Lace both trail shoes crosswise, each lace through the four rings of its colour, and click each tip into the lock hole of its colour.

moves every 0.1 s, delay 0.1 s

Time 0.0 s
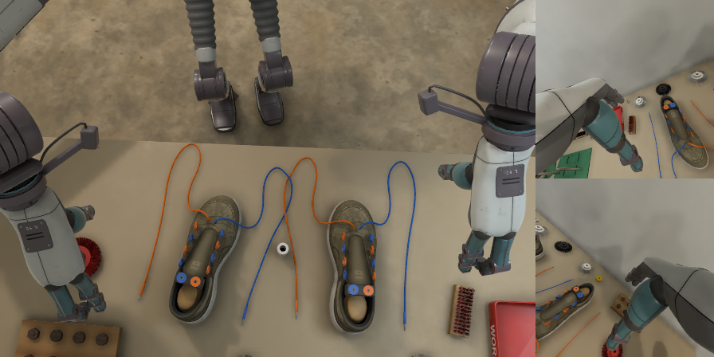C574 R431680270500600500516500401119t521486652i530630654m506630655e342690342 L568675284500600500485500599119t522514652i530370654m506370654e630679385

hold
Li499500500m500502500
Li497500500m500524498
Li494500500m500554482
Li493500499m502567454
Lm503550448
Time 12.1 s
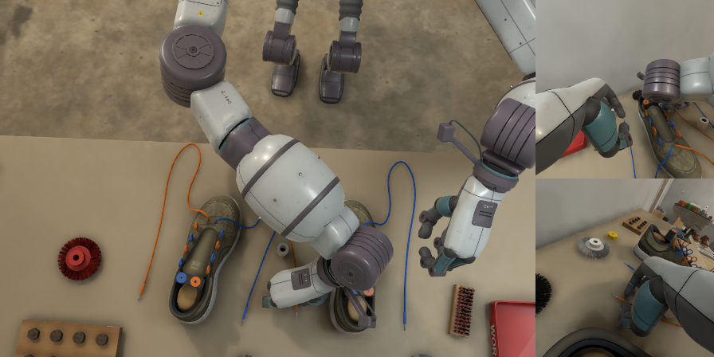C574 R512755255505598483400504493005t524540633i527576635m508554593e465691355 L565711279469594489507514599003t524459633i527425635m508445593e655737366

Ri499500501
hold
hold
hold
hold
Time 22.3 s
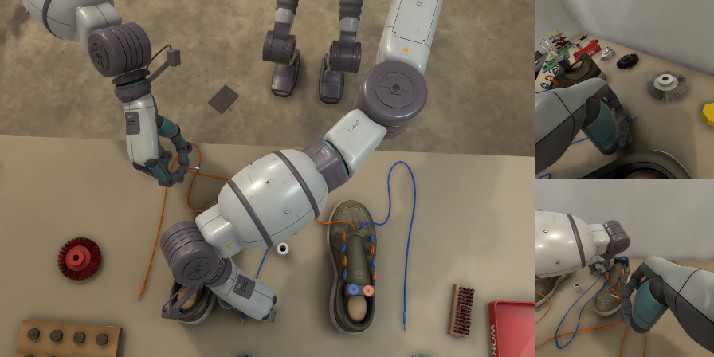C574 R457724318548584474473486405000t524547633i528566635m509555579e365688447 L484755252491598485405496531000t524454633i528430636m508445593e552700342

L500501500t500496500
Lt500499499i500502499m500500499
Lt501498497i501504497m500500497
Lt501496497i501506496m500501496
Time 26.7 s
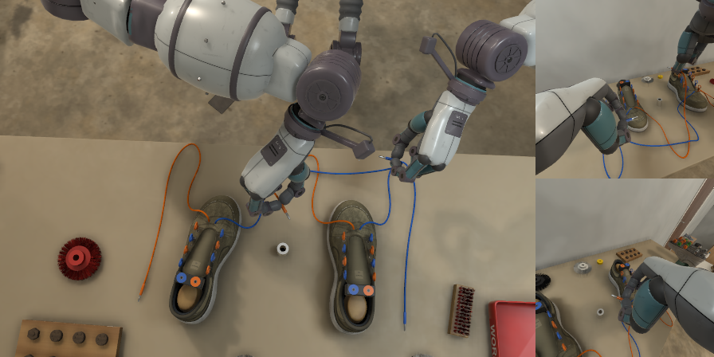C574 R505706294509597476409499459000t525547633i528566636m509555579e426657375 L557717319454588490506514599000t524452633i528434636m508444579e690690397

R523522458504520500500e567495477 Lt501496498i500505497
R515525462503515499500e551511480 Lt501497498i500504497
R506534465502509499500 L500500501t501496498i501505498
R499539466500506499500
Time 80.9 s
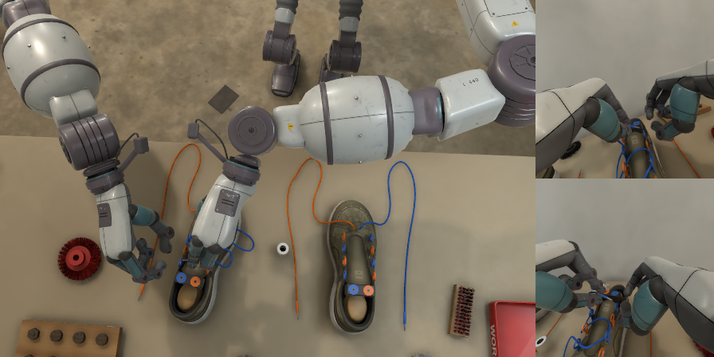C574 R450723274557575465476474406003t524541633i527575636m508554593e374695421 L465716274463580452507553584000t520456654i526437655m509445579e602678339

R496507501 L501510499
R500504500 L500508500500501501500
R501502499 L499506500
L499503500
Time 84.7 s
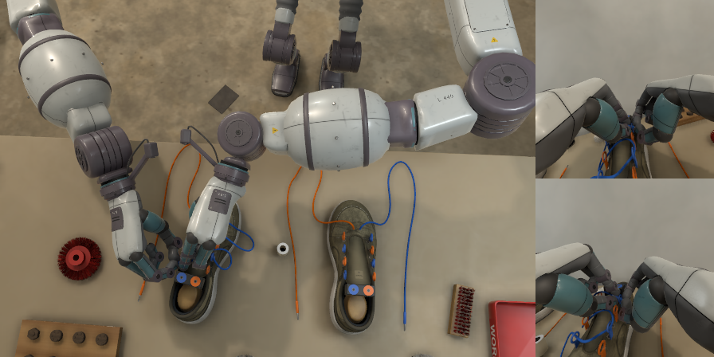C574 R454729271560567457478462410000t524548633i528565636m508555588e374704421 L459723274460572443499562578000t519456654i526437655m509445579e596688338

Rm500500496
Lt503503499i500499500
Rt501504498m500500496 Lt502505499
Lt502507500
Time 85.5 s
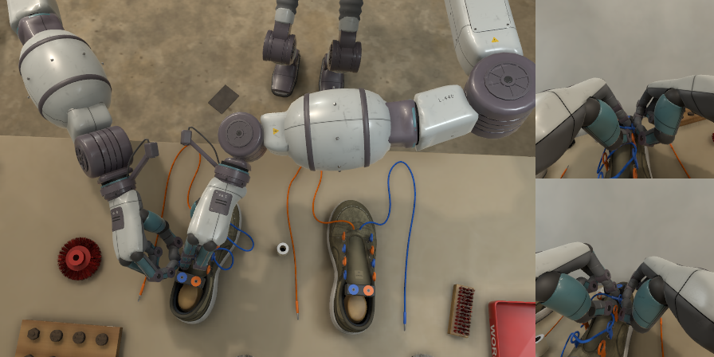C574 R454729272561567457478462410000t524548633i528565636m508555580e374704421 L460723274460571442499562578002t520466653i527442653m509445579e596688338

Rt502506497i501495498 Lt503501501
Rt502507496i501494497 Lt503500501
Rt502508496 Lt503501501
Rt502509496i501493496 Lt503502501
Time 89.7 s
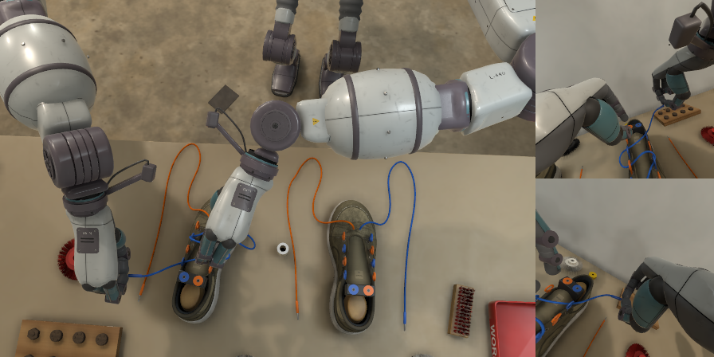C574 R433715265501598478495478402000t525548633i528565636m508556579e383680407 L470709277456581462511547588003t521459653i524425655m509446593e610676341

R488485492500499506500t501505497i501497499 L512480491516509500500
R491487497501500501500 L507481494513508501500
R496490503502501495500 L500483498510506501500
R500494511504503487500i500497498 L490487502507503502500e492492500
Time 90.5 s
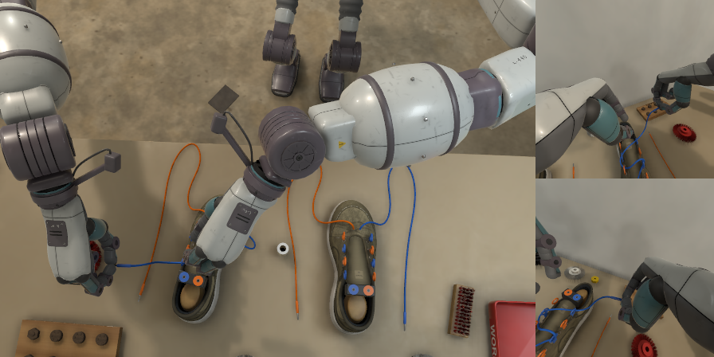C574 R431708270526596486484490402000t525549633i528566636m508556579e382680409 L465697278449585492521522595003t521459653i524425655m509446593e611666344

R508500523507505474500t501508496i501493496 L479490509502498504500e485497498
R508502522506505475500i501492496 L478493509502498504500e484497498
R506502520506505477500t502509495i502491495 L478494508502498504500
R505501516505504483500 L481499506502499503500
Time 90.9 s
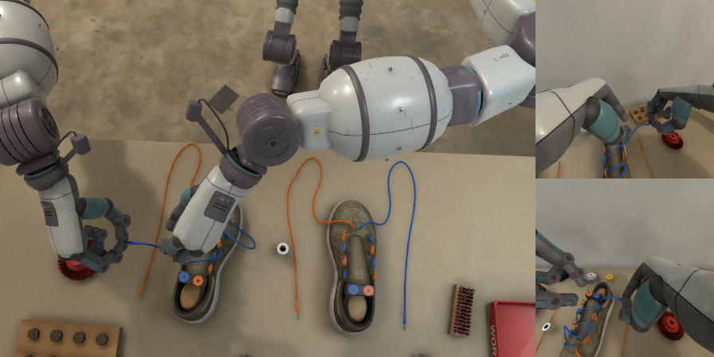C574 R436707280557581491476506403000t525549633i528566636m508556579e376686418 L456693282444583493517520597003t521459653i524425655m509446593e604665343

R503502509503503489500 L485505503501499502500
R502501503t501508496i501493496 L488509501
R501501501t500505497i500495497 L489511500
Rt500504498i500496498 L492510500
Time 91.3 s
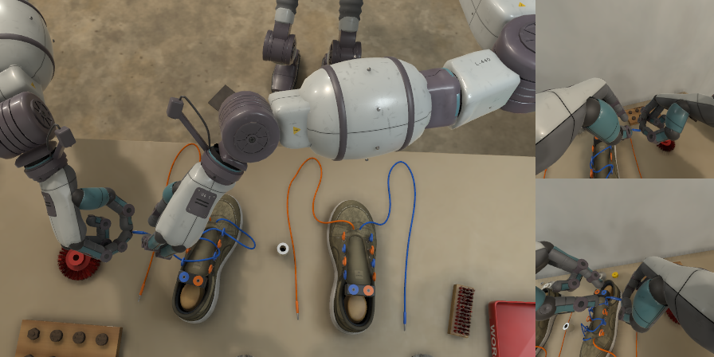C574 R438708284568573491473513405000t525549633i528565636m508556579e373689422 L449695284442581493516519597003t521459653i524425655m509446593e598667341

L494507500
L497503500
hold
Rt500503498
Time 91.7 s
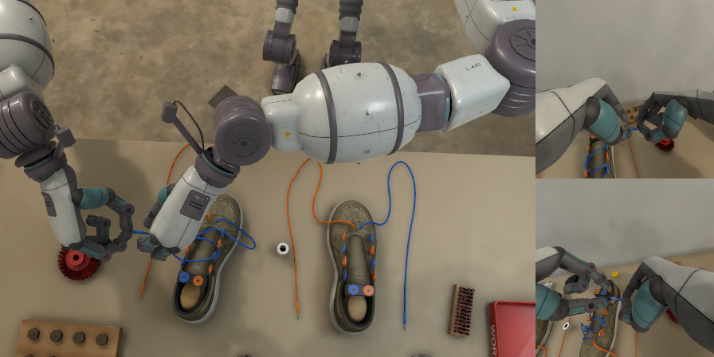C574 R438708284568573492474513405000t525549633i528565637m508556579e373689422 L447698284442581493516519597003t521459653i524425655m509446593e596669341

hold
Ri501496497
hold
hold
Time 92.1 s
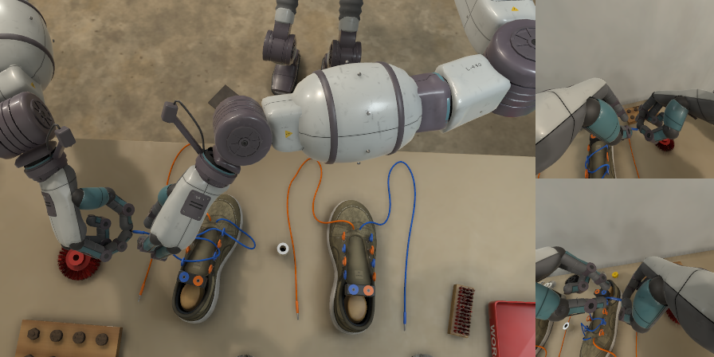C574 R438708284568573492474513405000t524548633i528565636m508556579e373689422 L447698284442581493515519597003t521459653i524425655m509446593e596669341

Rt501504498i501496498 L500501501
L499503501500499502500e501500500
L498505501499497503500
L498507502499496504500
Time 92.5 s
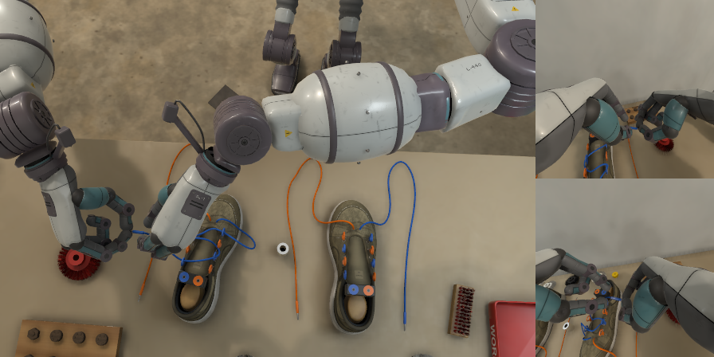C574 R438708284568573492474513405000t524548633i528565636m508556579e373689422 L447699284441580493514519597003t521459653i524425655m509446593e596669341

L497508502499496505500
L497509502499496506500
L496507501499497504500
L496505500499499502500
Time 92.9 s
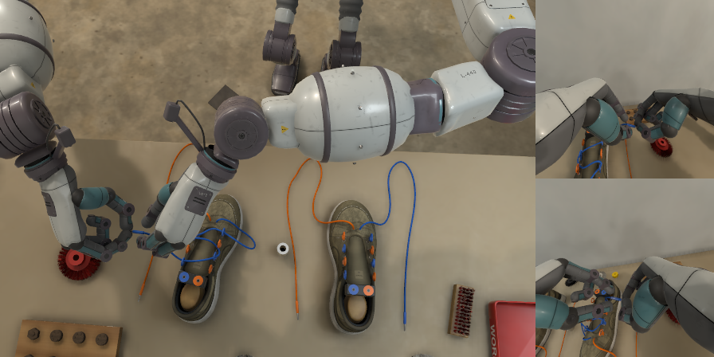C574 R438708284568573492474513405000t524548633i528565636m508556579e373689422 L445702285435575488507522597003t521459653i524425655m509446593e596673340

L497504501
L498503500500500501500
L499501500
hold
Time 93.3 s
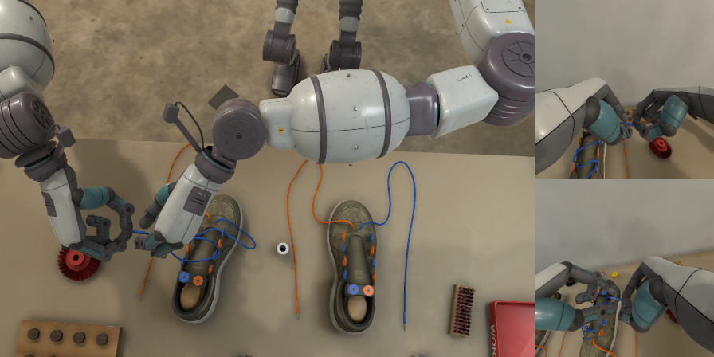C574 R438708284568573492474513405000t524548633i528565636m508556579e373689422 L444703284434574487506522597003t521459653i524425655m509446593e596676339

L500500500
hold
Lt500499500i500501500
Lt500495500i500505500
Lt500494500i501506500
Li501506500
Lt500495500i501506500
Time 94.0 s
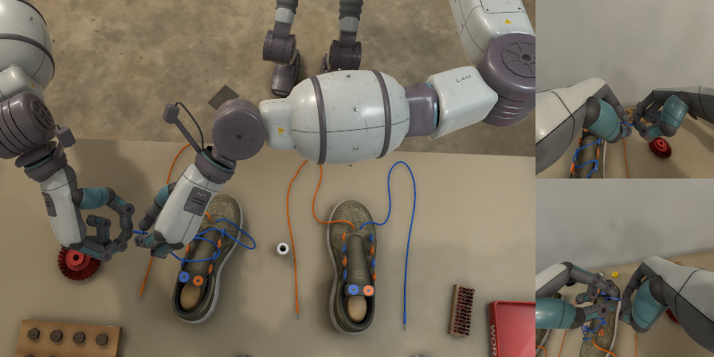C574 R438708284568573492474513405000t524548633i528565636m508556579e373689422 L444703284434574487506522597000t521455653i524429655m509446593e596676339

Lt500499500i500502500
Lt501495498i501506497m500500499
Lt501491497i501510496m500500496
Lt501486496i502514495
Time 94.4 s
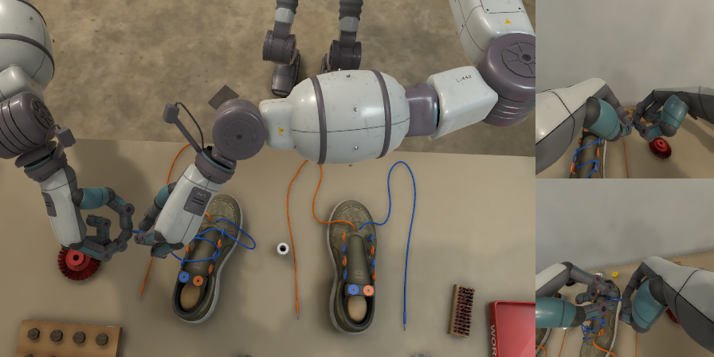C574 R438708284568573492474513405000t524548633i528565636m508556579e373689422 L444703285434574487506522597000t521454653i525432655m509446592e596676339

Lm500500496
Lm500500496
Lm500500496
Lm500500496
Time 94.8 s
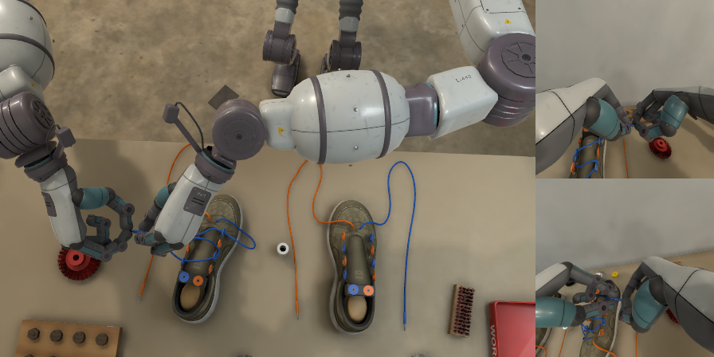C574 R438708284568573492474513405000t524548633i528565636m508556579e373689422 L444703284434574487506522597000t520452653i525432655m509446587e596676339

Ri500497498
Rt500502499i500499499 Lm500500496
Rt500499500i501500500
Ri500501500 Lm500500496
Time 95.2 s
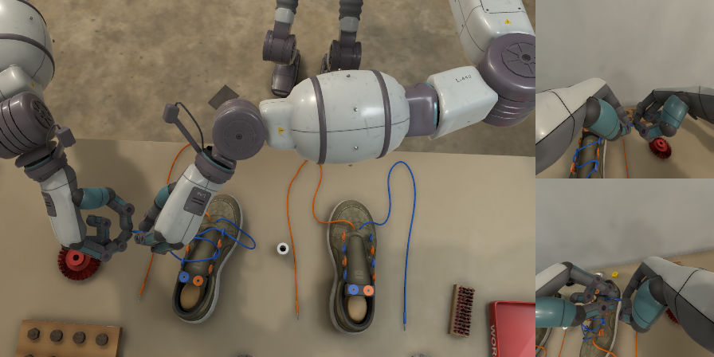C574 R438708284568573492474513405000t524548633i528565636m508556579e373689422 L444703285434574487506522597000t520452653i525432655m509446583e596676339

Rt500497500i499504500m500499504
Rt500494500i499508499m500500507 Lm500499498
Rt500492500i499509499m500500507
Rt500495501m500500508
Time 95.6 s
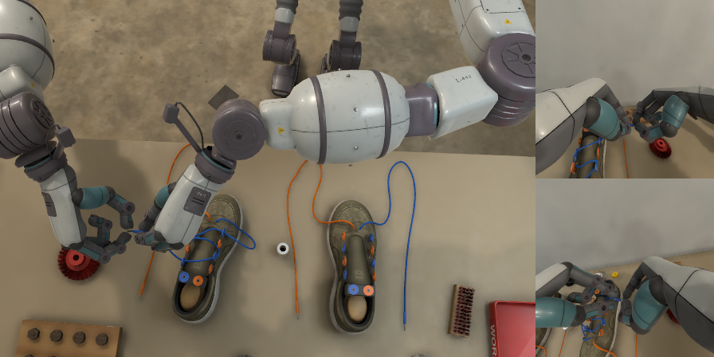C574 R438708284568573492474513405000t524544633i527571635m508555584e373689422 L444703285434574487506522597000t520452653i525432655m509445579e596676339

Rt500498500m500500507
Rt500501500m500499506
hold
R498500500
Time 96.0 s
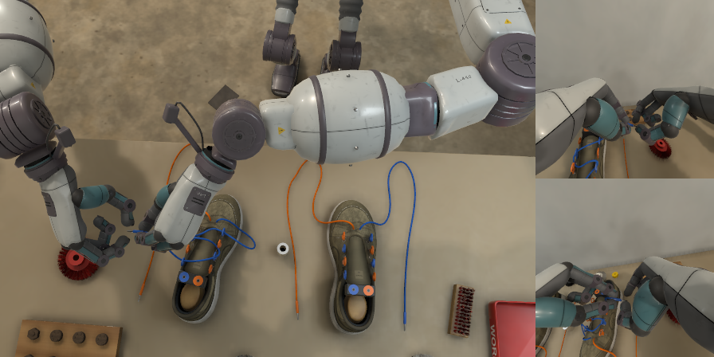C574 R438708284568573492474513405004t524541633i527576635m508554592e373689422 L444703285434574487506522597000t520452653i525432655m509445579e596676339

R496499501
R492499499 L500500499500499498500
R488499495 L501499497500499494500e494487502
R486500488500499499500e504500491 L503498493500499488500
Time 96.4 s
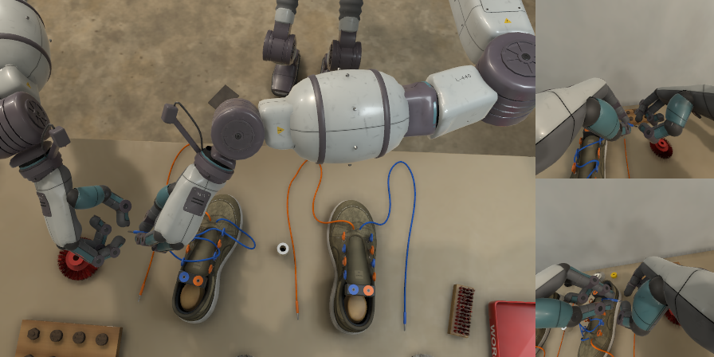C574 R435707284568573492473513405003t524541633i527576635m508554593e373689423 L444703284436576487506522597000t520452653i525432655m509445579e595675339

R485502481e507498486 L505498489500498482500
R486503475 L505497487500497479500
R485504473501500500500 L505498486501497477500
R486504473 L505499485501497475500e461475509
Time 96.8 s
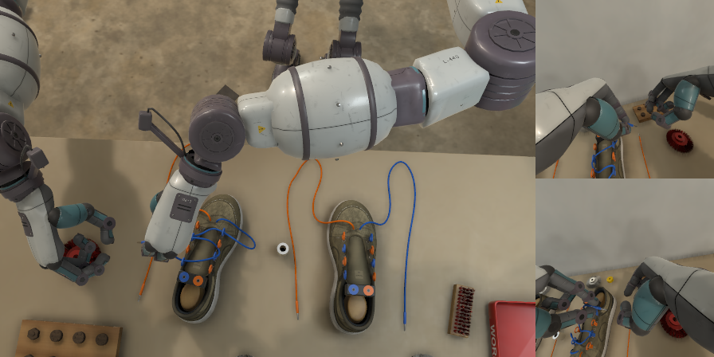C574 R429708275569572493475514404003t524541633i527576635m508554593e376689417 L447703279459590485508520598000t520452653i525432655m509445579e587664341

R486504473 L505499485500497475500e458475511
R486504473500500500500 L506499486500496476500
R486503474 L506499486500496476500
R489504478500500500500 L506503487499497475500
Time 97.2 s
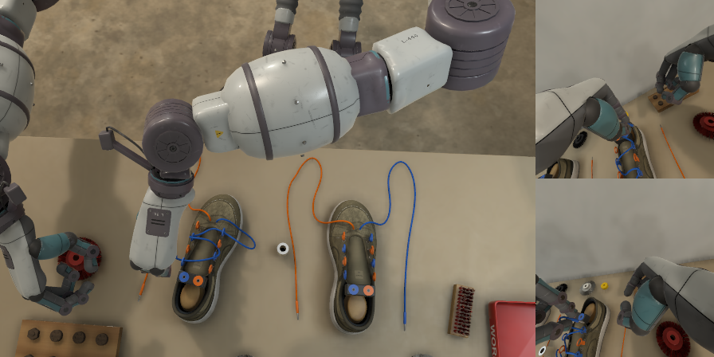C574 R422709263569572494476516404003t524541633i527576635m508554593e383690406 L451703273494599485510516598000t520452653i525432655m509445579e570655346

R492503485 L505506489497498476500e460505508
R495501492 L505509492495499477500e466516503
L507512494494500477500e472521501
L506512497495500482500e480519500
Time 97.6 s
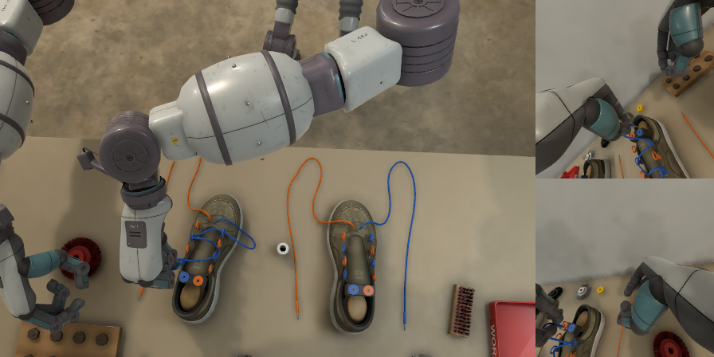C574 R419710257569572494476516404003t524541633i527576635m508554593e388691399 L455706268528594481513516598000t520452653i525432655m509445579e553657349

L503512498496500488500e487517499
L502509498498500494500e492512498
L501508499e498511497
L501504500e500507497
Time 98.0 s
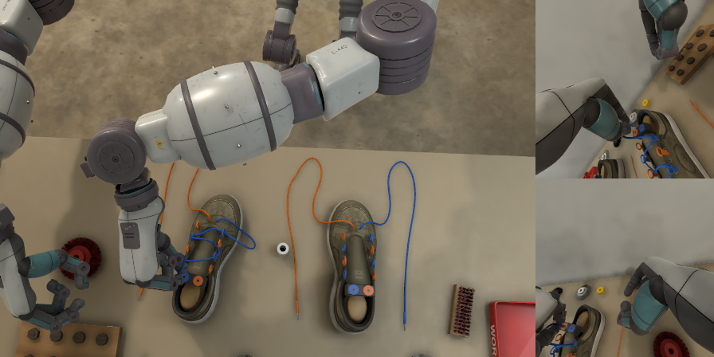C574 R419710257569572494476515404003t524541633i527576635m508554593e388691399 L457710267542588477516518597000t520452653i525432655m509445579e547664348

hold
R500500500
hold
hold
L499501500499500499500
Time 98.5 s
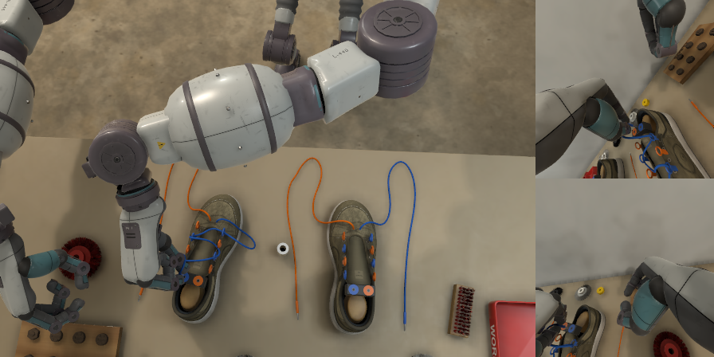C574 R419710257569572494476515404003t524541633i527576635m508554593e388691399 L458710267542588477516518597000t520452653i525432655m509445579e547666348

L499502500498500498500e497506499
L498503500497500498500e498510498
L498505500497500497500e498510499
L499507501497500497500e497510499
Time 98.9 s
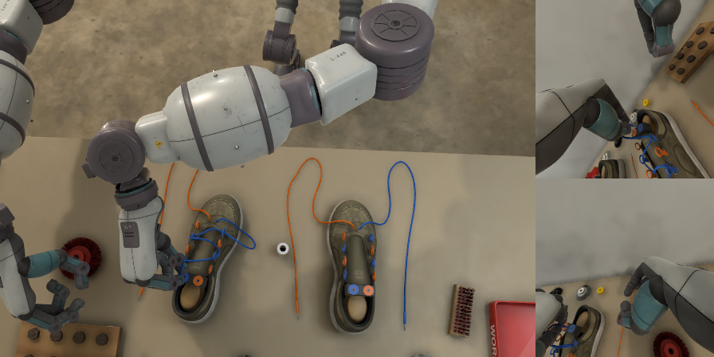C574 R419710257569572494476515404003t524541633i527576635m508554593e388690399 L457711267544586475516520597000t520452653i525432655m509445579e547668347

L499506500e497509498
L500505500e498510497
L500507501e499511497
L500505500499500500500e501507498
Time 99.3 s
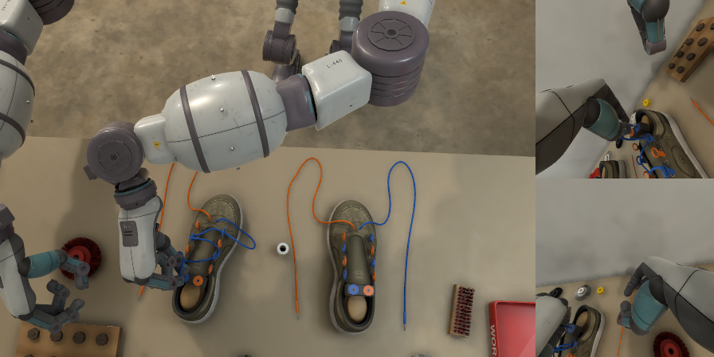C574 R419710257569572494476515404003t524541633i527576635m508554593e388691399 L457713267546584472517522596000t520452653i525432655m509445579e546672347

Le501504499
L500503499
hold
hold
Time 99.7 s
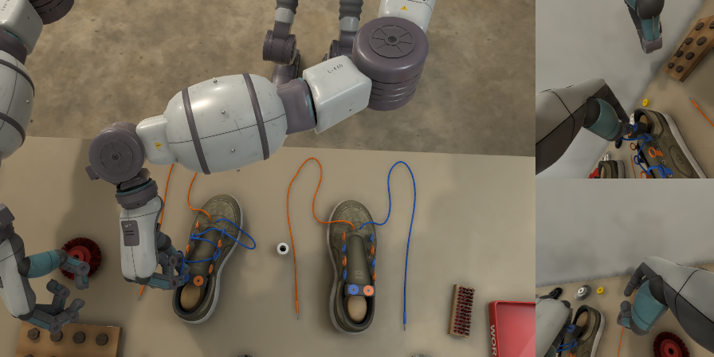C574 R419710257569572494476515404003t524541633i527576635m508554593e388690399 L457715267546584472517523596000t520452653i525432655m509445579e546674346

L500501500
hold
hold
hold
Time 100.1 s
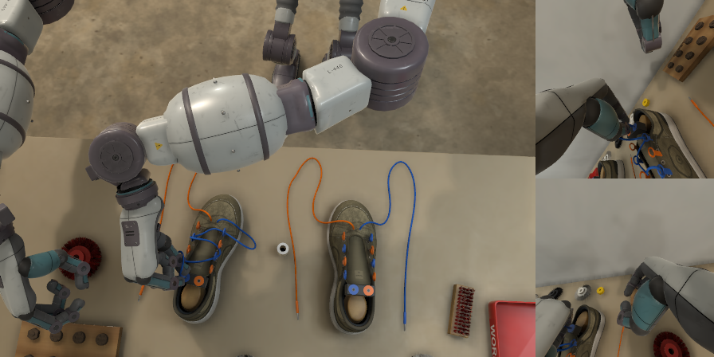C574 R420710257569572494476515404003t524541633i527576635m508554593e388690399 L457715267546584472517523596000t520452653i525432655m509445579e546674346

Lt503488496
Lt503492497i502509497m500500503
Lt502500499i500501499m500501508
Lt502506500i499494500m500500510
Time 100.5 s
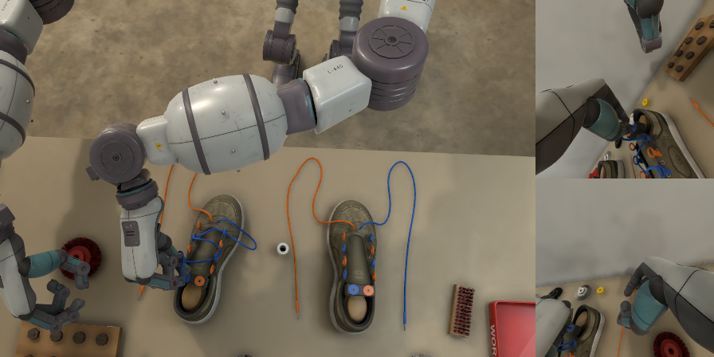C574 R420710257569572494476515404003t524541633i527576635m508554593e388690399 L457715267546584472517523596000t520452653i525432655m509445579e546674346

Lt502506500i499493499
Lt502506501i499493500m500500507
Lt500503500i499496500
Lt500501500i500499500m500500502
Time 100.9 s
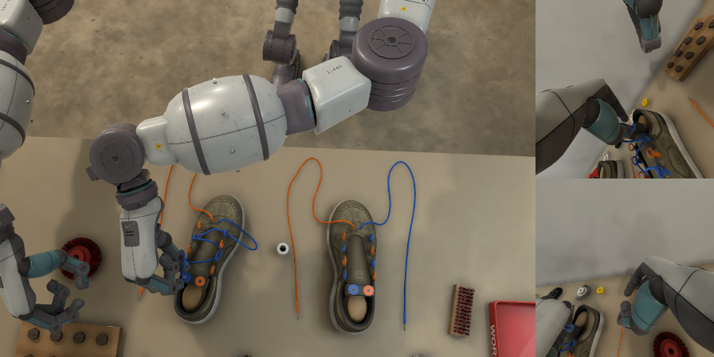C574 R419710257569572494476515404003t524541633i527576635m508554593e388690399 L457715267546584472517523596002t522458653i524426655m509445590e546675346

L500499500m500500501
L498496501i500501500
L496492503
L493486505
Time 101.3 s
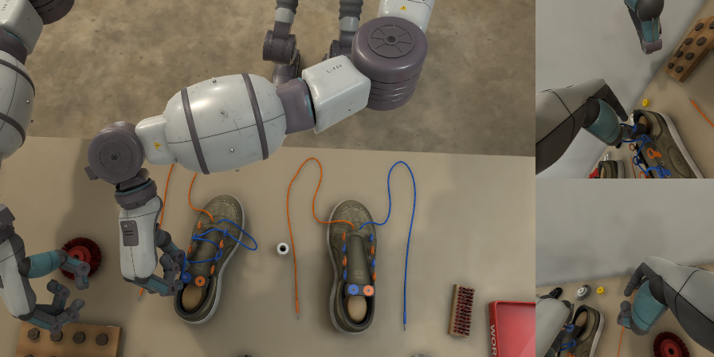C574 R420710257569572494476515404003t524541633i527576635m508554593e388690399 L456714267546584472517523596004t522459653i524425655m509445593e546674346

R500499501 L491480507501500500500
R503496508499500501500 L497478506503501504500
R506492516497500503500 L508478504505503509500
R510485527495500505500 L525478500508506515500e552492485
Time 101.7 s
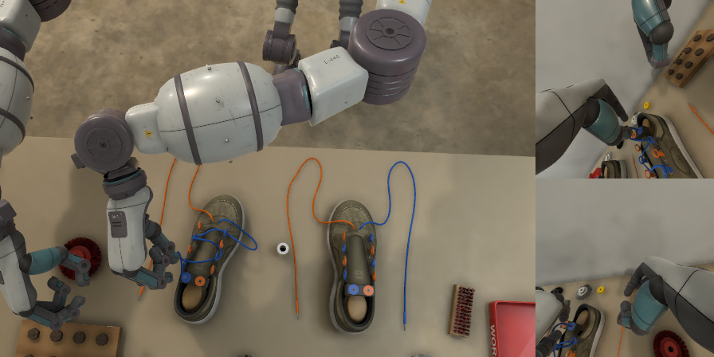C574 R420710260568573493475514404003t524541633i527576635m508554593e387690400 L454706270542587474517521596003t522459653i524425655m509445593e544671347

R515480535494499507500 L537479499511508520500
R520481535495499509500 L544482498512508522500
R525483527497499511500e489485522 L545487496511507522500
R532491511501498516500e504478497 L545496494509506522500
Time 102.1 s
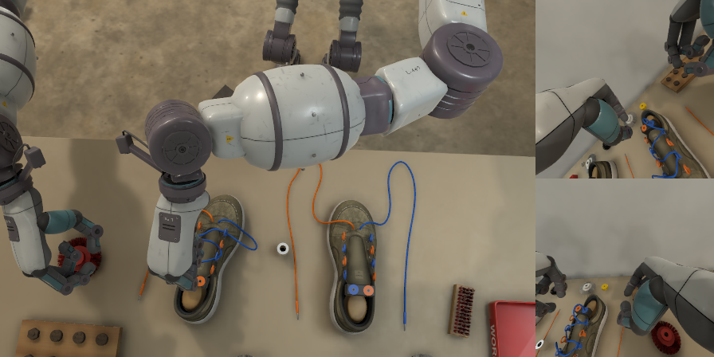C574 R426703272561579487475504403003t524541633i527576635m508554593e378687414 L466699270518597483523513596003t522459653i524425655m509445593e571671341

R541496495505498521500e520471474 L546505494506504521500e572531496
R548498484508499525500e533466458 L547510493505503521500e572531502
R550498481508500526500e542465452 L548511493504502520500
R548502482508500525500e547468452 L545512495503502519500
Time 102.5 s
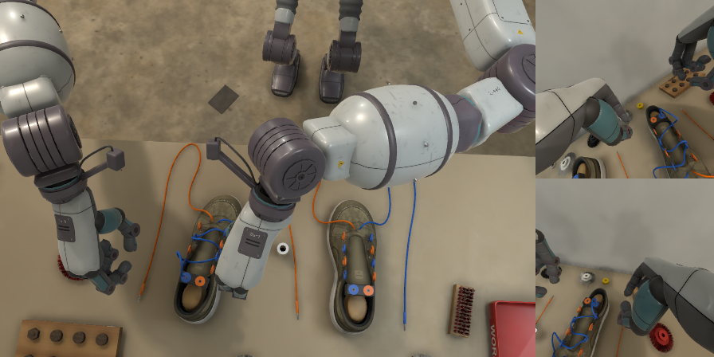C574 R443701271531595494476502403003t524541633i527576635m508554593e384676407 L486699268483598492526512596003t522459653i524425655m509445593e602683339

R543505483508499523500e548472457 L539512496503502517500
R530509487506499517500 L527508497502501512500
R516515493503500510500 L515505498501501507500
R504515498501500504500 L504502500
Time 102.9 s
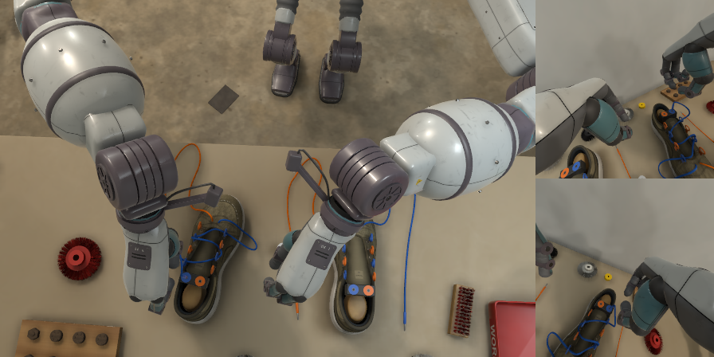C574 R458704266503600503475504403003t524541633i527576635m508554593e402665389 L500703266462592496525515596003t522459653i524425655m509445593e624696343

R500511500
R500506500 L499500500501500500500
R501503500
L501500500
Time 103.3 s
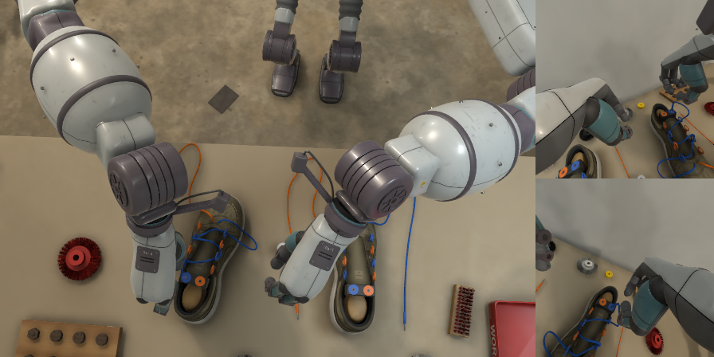C574 R458708266501600504475504403003t524541633i527576635m508554593e404666388 L500703266461592497525514596003t522459653i524425655m509445593e626697344

hold
hold
hold
L499500500
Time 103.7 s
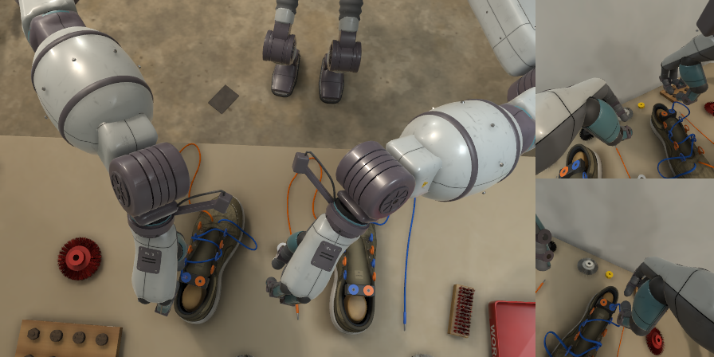C574 R458708265501600504475504403003t524541633i527576635m508554593e404666388 L500703266461592497525514596003t522459653i524425655m509445593e626697344

R499500500
hold
hold
hold
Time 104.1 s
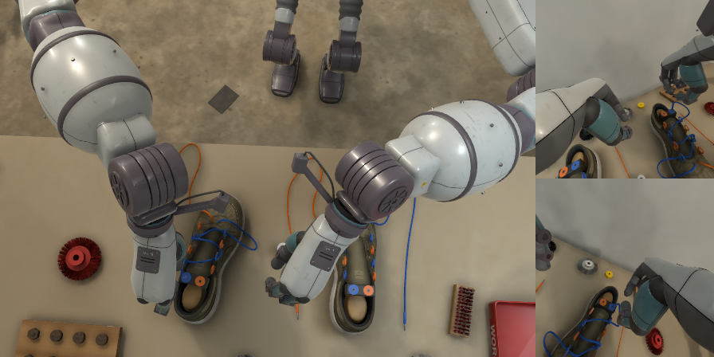C574 R458708265501600504475504403003t524541633i527576635m508554593e404666388 L500703266461592497525514596003t522459653i524425655m509445593e626697344

R501500500500506501500
R501500500500514501500
R502501501500522500500
R502501501500530500500
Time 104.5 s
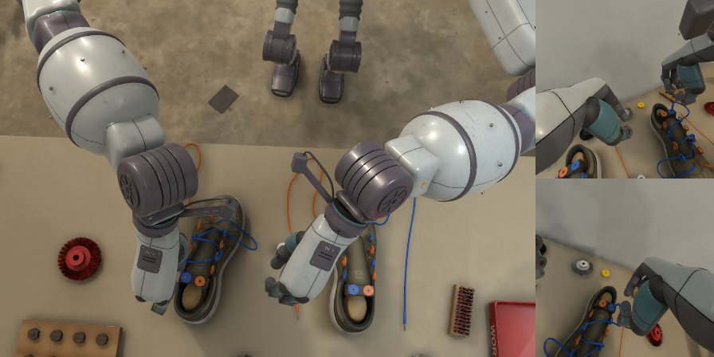C574 R458708266501600504462504408003t524541633i527576635m508554593e405665387 L500703266461592497525514596003t522459653i524425655m509445593e626697344

R502501501500534501500
R502501501500535502500
R502501501500535501500e532489481
R502501501501534501500
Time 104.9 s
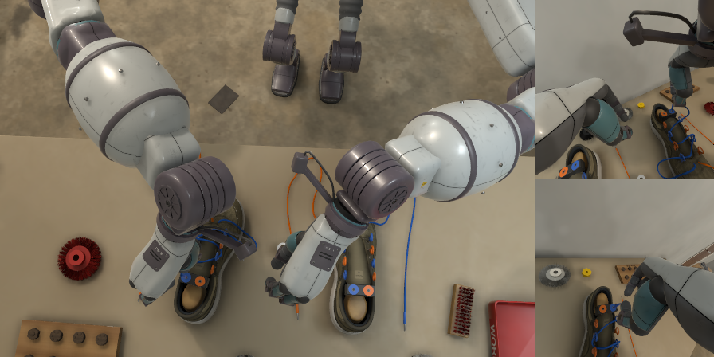C574 R459709266503600502426504433003t524541633i527576635m508554593e414662381 L500703266461592497525514596003t522459653i524425655m509445593e626697344

R502503501501528501500
R502506501501521501500
R500510500501513501500
R500511500 L499500500
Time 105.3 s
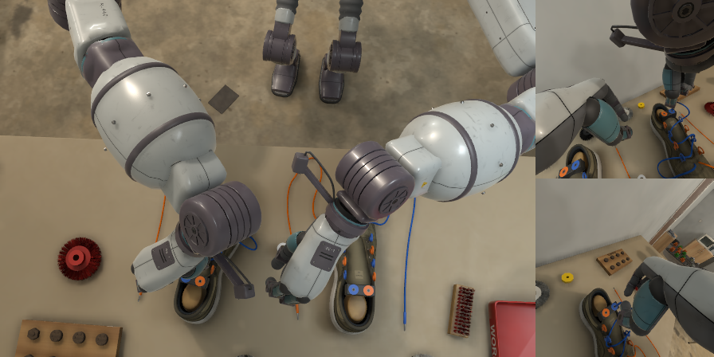C574 R460711266504600501404504471003t524541633i527576635m508554593e425660374 L500703266461592497525514596003t522459653i524425655m509445593e626697344

R500509500500501501500
R500506500
hold
hold
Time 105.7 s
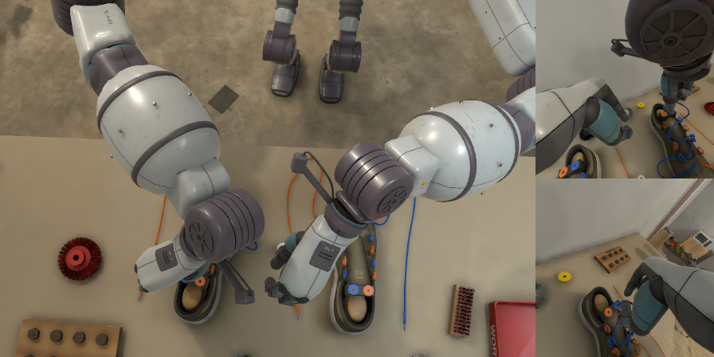C574 R460714266503600501404503474003t524541633i527576635m508554593e426662373 L500703266461592497525514596003t522459653i524425655m509445593e625697344

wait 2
Rt500501500i500498500
Rt500505500i500495500
hold
Ri501495500
Rt500503500i501495500
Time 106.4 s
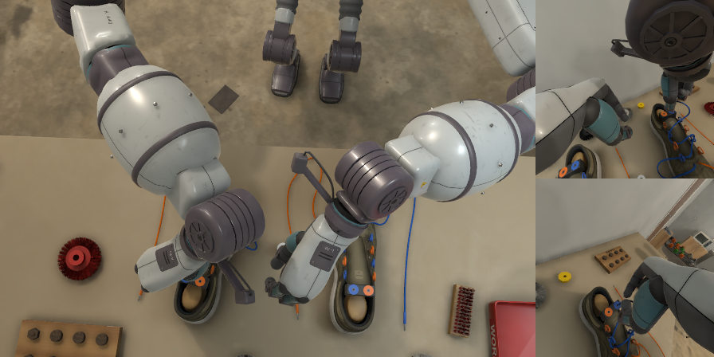C574 R460714266503600501404503473000t524546633i527571635m508554593e426662373 L500703266461592497525514596003t522459653i524425655m509445593e625697344

Rt500503500i501495500
Rt500503500i500495500
Rt500504500i500495499
Rt500504500i501495499
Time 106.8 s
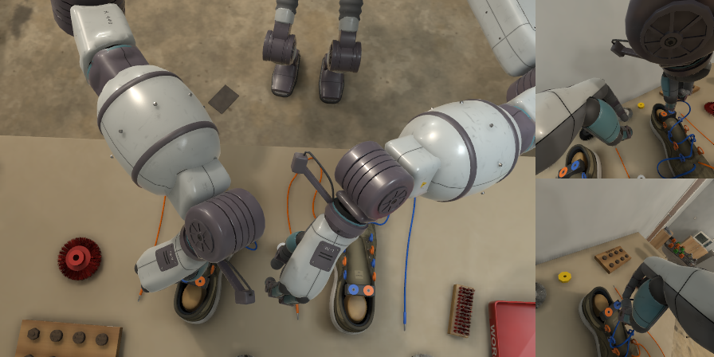C574 R460714266503600501404503473000t524548633i528566636m508554593e426662373 L500703266461592497525514596003t522459653i524425655m509445593e625697344

Rt500501499i500498499
Rt501507496i502492496m500500499
Rt502514492i503486491m500500496
Rt503520488i504481487
